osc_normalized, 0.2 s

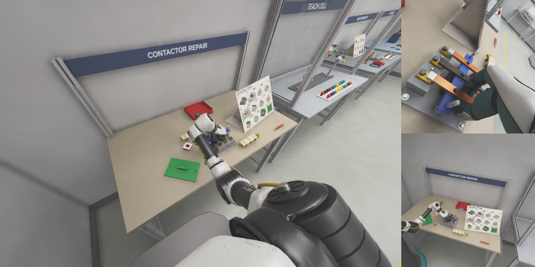R 486 -423 81, 0 0 -100, 2 -100 0, 11, tips 15 33 124, 24 59 125, 6 59 125, -10 40 60, -21 39 54. Base. Head -32 46. Camera 60 -47 709, 59 -36 -72, -52 -85 0

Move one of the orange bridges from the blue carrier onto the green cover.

[0.000, -0.001, 0.056, 0.000, 0.000, 0.000, 1.00, 0.000, 0.000, 0.000, 0.000, 0.000, 0.000, 0.000, 0.000, 0.000, 0.000, 0.006, -0.010, -0.003, 0.007, -0.007, 0.000, 0.000, 0.000, 0.000, 0.000]
